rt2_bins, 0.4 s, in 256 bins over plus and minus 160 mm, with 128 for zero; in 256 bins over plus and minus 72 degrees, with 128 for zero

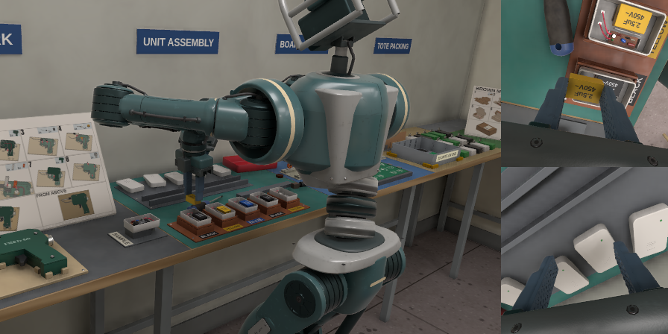R 600 -33 80, 30 0 -95, 31 95 10, 64. L 364 135 90, 1 -7 -100, -100 -3 -1, 37. Base. Camera -705 987 618, 67 -67 -30, -68 -73 9

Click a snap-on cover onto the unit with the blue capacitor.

0 168 133 118 116 122 156 106 103 93 129 128 128 125 182 128 128 128
